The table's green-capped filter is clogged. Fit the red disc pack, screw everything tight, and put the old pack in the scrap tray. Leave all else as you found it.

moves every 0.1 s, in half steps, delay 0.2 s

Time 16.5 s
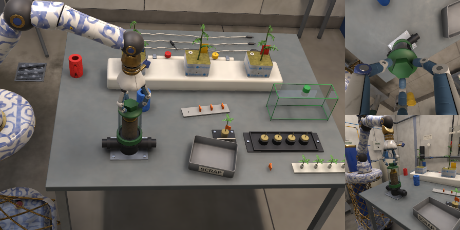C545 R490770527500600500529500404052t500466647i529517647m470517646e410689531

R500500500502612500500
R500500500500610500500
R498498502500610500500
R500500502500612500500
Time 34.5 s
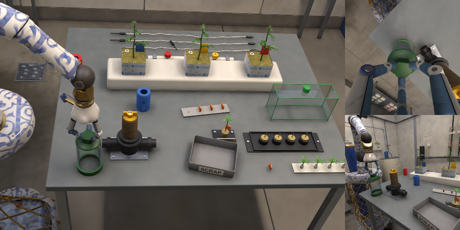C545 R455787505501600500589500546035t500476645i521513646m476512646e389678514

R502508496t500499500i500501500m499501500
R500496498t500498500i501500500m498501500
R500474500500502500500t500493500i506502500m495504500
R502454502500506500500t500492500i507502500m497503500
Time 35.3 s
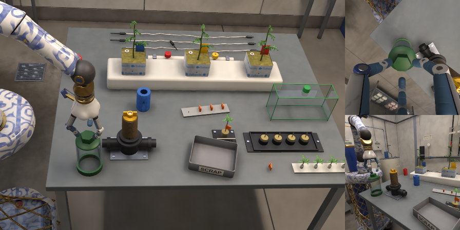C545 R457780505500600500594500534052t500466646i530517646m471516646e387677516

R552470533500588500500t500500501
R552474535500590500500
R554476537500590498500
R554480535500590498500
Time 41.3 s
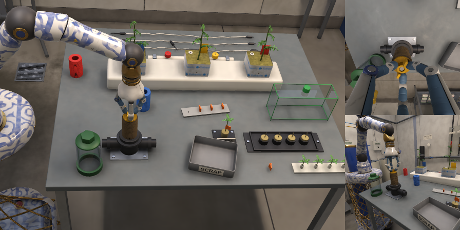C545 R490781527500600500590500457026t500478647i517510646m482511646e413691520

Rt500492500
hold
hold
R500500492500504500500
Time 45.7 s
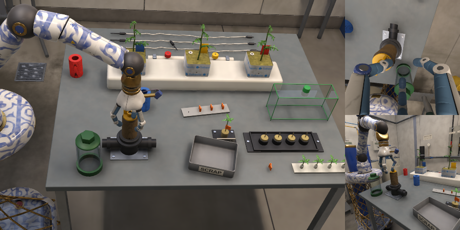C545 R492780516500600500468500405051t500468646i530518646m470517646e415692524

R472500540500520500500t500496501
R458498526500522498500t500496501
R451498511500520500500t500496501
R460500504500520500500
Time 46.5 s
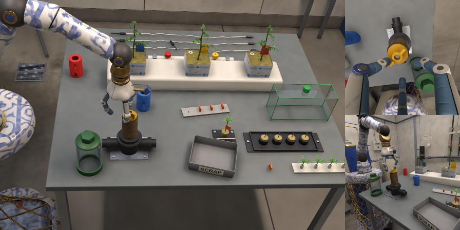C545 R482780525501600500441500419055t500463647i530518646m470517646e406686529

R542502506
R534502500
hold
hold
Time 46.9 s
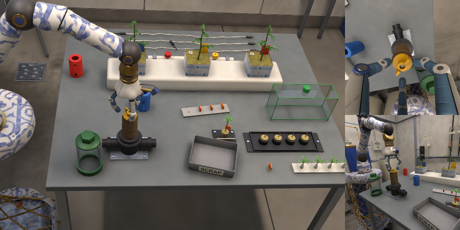C545 R489780527499600500435499424054t500465646i530518646m470517646e412691531

hold
Rt500504500i496498500m504498500
hold
Rt500504500i496497500m504498500
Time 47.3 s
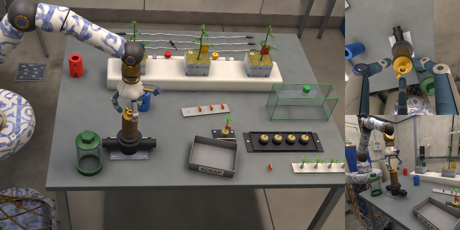C545 R490780527500600500435500424052t500466646i529517646m471517646e413691531

Rt500504500i496497500m504498500
Rt500504500i496498500m504498500
Rt500504500i496498500m504498500
Rt500504500i496498500m504498500
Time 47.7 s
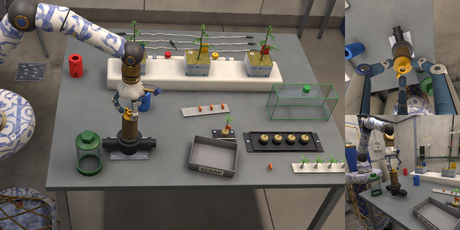C545 R490780527500600500435500424040t500471646i524514646m476514646e413691531

Rt500504500i496498500m504498500
Rt500504500i496498500m504498500
Rt500504500i496497500m504498500
Rt500504500i496497500m504498500
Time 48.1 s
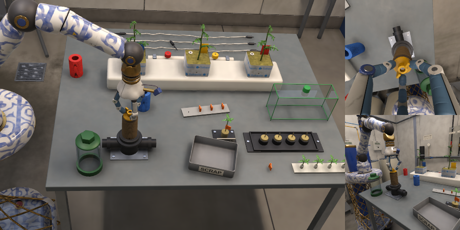C545 R490780527500600500435500424029t500477646i520512647m481511646e413691531

Rt500504500i495497500m504497500
Rt500504500i495496499m504497500
Rt500504500i494496499m504497500
Rt500504500i494496499m499500500
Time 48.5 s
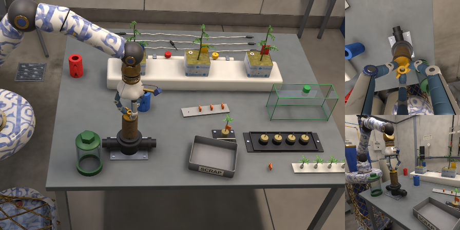C545 R490780527500600500435500424022t500481646i517511647m484509647e413691530

R502500500t500499500i494496499
Ri494495499
Ri494494499
Ri493494499
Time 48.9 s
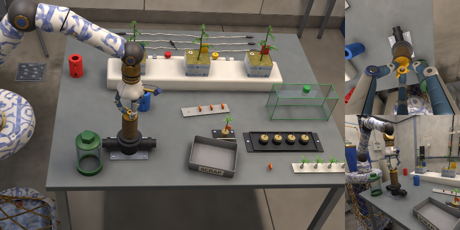C545 R490780527500600500435500424020t500481647i514510648m483510647e413691530

Ri493493498
Rt500502499i494494496m504498498
Rt500507497i489491493m509495496
Rt500510495i485489489m514493493
Rt500511496i483488489m514493493
R500498504500492500500t500510496
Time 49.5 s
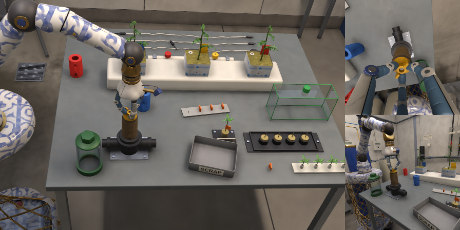C545 R490780526500600500435500424017t500482646i511509648m484508646e413691530

R500494504500478500500t500509496i484489490
R500492502500450500500
R500494502502418500500
R500494502500396500500
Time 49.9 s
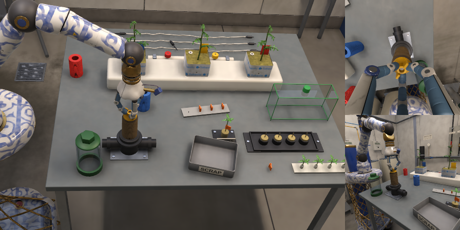C545 R490780526500600499444499417016t500483646i511509648m485509646e413691530

R498494502500388500500
R498494502500388500500
R498494500500390500500
R498498500500402500500
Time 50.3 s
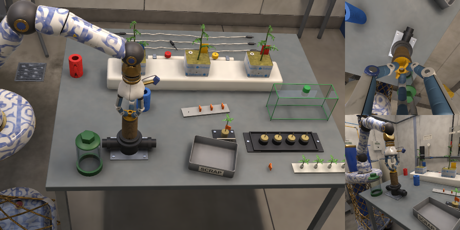C545 R490780527500600500515500401016t500483646i511508648m485509646e412690526

R498500500500422502500e501500478
R498500500500450502500
R500500498500478500500
Ri483491490m513492493
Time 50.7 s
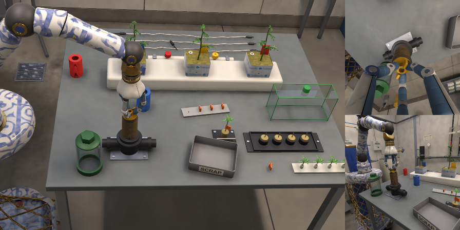C545 R490779527500600500571500430016t500483646i511508648m485509646e413690522

hold
Rt500506497i487494493m509495495
R498490500t500508496i485493492m511494494
R498474500t500510496i484493491m512493494
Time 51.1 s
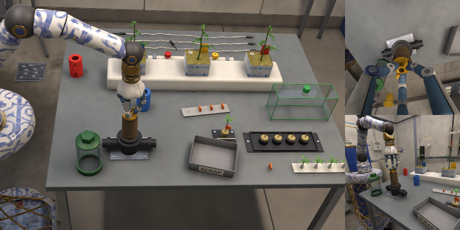C545 R490779527500600500575500434016t500483646i511507648m485508646e413690522

R496464502i483492490m513492493
R494466508t500508496i485493492m511494494
R486476525t500507497i488494493m509495495
R475488545i488495494
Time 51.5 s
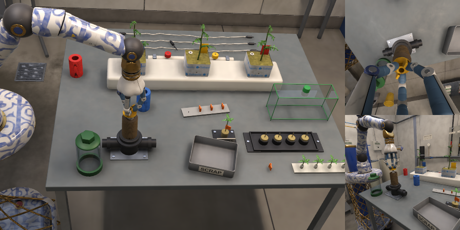C545 R489774527500600500575500434016t500483646i511508648m485508646e411689522

R462502562
R456518574
R455540576
R458564570
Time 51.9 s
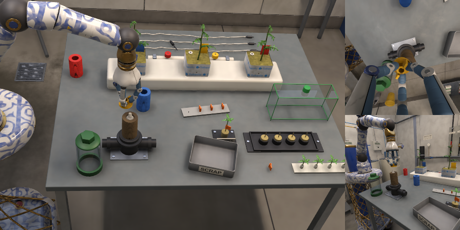C545 R482774539501600500575499434016t500483646i510508648m484508646e406686526

R462580562i488494494m511495495
R467588554t500508496i486493492m513494494
R471592548502500500500t500509496i485492492m514493494
R475600543t500510496i484492491m514492493
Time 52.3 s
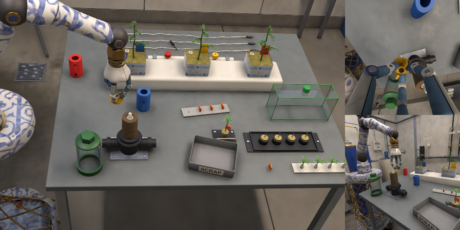C545 R475787551500600499575499434016t500483646i510508648m484508646e406686531

R482600531
R489600519
R496588508
R498570502
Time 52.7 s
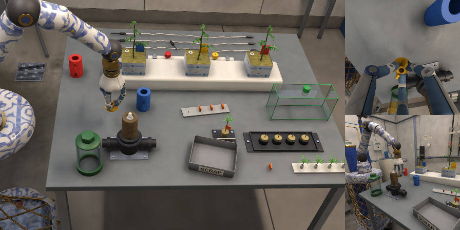C545 R470808560500600500575500434016t500483646i510508648m484508646e414693537

R500548500
R500530500
R500520500
R500518498
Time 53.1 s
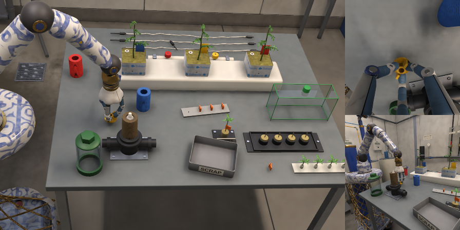C545 R470822560500600500575500434016t500483646i510508648m484508646e420698539

R500514498
R500508500
hold
R500500500
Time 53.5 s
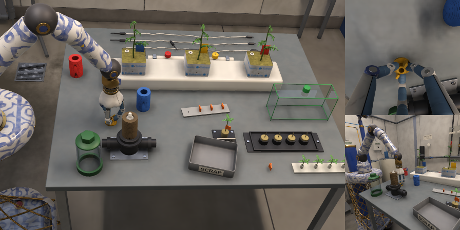C545 R470825560500600500575500434016t500483646i510508648m484508646e421700539

Rt500510495i484493491m515493492
R500500500500498500500t500505498i492496497m508496497
Rt500500501i500499500m500499500
R500500500500498500500t500499500i501500500m499500500
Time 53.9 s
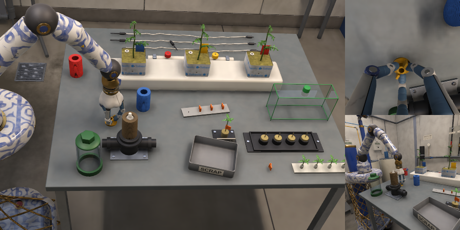C545 R470825560500600500575500434016t500483646i511508648m484509646e421700539

R500500500t500499499i501501499m499500499
Rt500498499i501501499m498501499
R500498500t500497500i502501500m498501500
R500482500t500491500i511505499m492505500
R500460500t500487500i516507499m488507500
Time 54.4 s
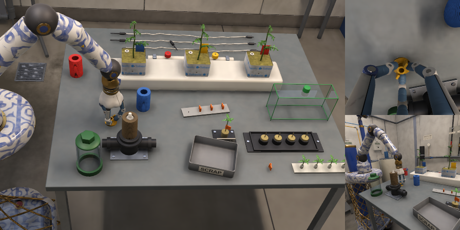C545 R470825560500600500576500435022t500480646i513510648m482510646e421700539

R500434498t500483500i518509499m485509500e469468482
R500410498500502500500t500483501i517509500m485509501e459460478
R502398492t500490501i511506500m491506501
R509394483t500496500m496503500
